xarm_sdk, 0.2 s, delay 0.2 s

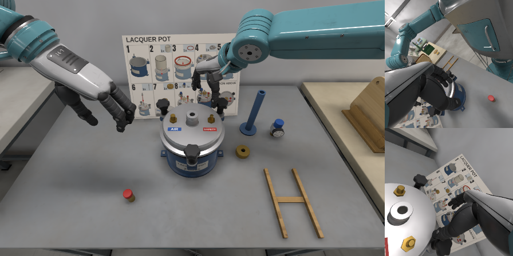R 585 -42 948, 0 0 -100, 83 56 0, 78, tips 20 6 126, 21 99 125, 4 99 125. L 400 163 1034, 0 0 -100, 18 98 0, 43, tips 16 -18 124, 22 -76 125, 4 -76 125. Base. Head 0 50. Camera 177 1 1281, 64 0 -77, 0 -100 0
right.set_servo_cartesian([585.0, -41.6, 947.6, -179.8, 0.1, 124.1])
right.set_gripper_position(691)
right.move_thumb(20.3, 6.1, 126.2)
right.move_index(21.4, 99.3, 125.4)
right.move_middle(4.3, 99.2, 125.4)
left.set_servo_cartesian([399.8, 162.7, 1033.8, -179.8, 0.3, 169.8])
left.set_gripper_position(381)
left.move_thumb(15.5, -17.7, 124.4)
left.move_index(21.7, -75.8, 125.1)
left.move_middle(4.0, -75.6, 124.8)
base.move(0.0, 0.0, 0.0)
head.move(-0.1, 49.9)

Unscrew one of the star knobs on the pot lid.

right.set_servo_cartesian([584.6, -45.5, 946.3, -179.7, 0.2, 124.1])
right.set_gripper_position(850)
right.move_thumb(13.7, -15.0, 122.1)
right.move_index(21.8, 98.7, 125.3)
right.move_middle(4.3, 99.3, 125.3)
left.set_servo_cartesian([400.1, 161.9, 1033.9, -179.9, 0.3, 169.8])
left.set_gripper_position(385)
left.move_thumb(15.4, -17.8, 124.4)
left.move_middle(4.0, -75.7, 124.8)
base.move(-0.1, -0.3, 0.0)
head.move(-0.1, 50.1)
